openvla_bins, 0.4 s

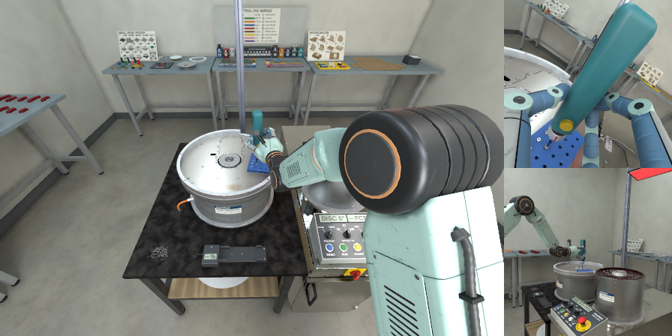R 32 -117 740, -25 -57 78, 97 -18 18, 23, tips 0 -33 146, 8 11 141, -8 11 142. Base. Head -1 43. Camera 737, 0 -74 -68

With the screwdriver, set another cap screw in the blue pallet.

138 128 128 128 128 128 15 128 128 128 128 128 128 128 128 128 128 128 128 128 128
